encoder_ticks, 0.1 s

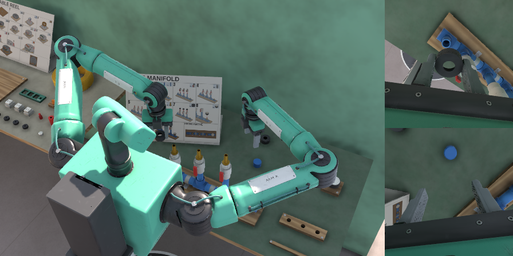R joints 101 45 -96 105 -82 90 -79, 569 -214 172, 0 0 -100, -67 -75 0, 72. L joints 120 33 -102 130 -67 79 -58, 379 90 219, -1 1 -100, 49 -87 -1, 41. Torso joints 547. Base. Camera -547 -645 1443, 59 37 -71, 49 -87 -5
3198,2565,954,3246,1113,3068,1150,72,3418,2423,884,3531,1285,2943,1384,41,547,0,0,2048

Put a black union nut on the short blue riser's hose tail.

3167,2529,941,3154,1086,3041,1094,72,3439,2357,920,3476,1335,2953,1397,31,546,0,0,2048
